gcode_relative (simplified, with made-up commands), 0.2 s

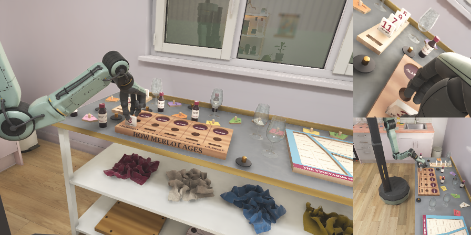R 371 -353 80, 4 0 -100, 93 -36 3, 30, tips 19 32 149, 31 81 150, 8 81 150, -13 48 79. Base. Camera -503 -514 436, 92 -3 -38, 0 -100 8

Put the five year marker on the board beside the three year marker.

G91 G1 X8.9 Y2.4 Z19.6 A-0.3 B0.1 C0.0 S32.6
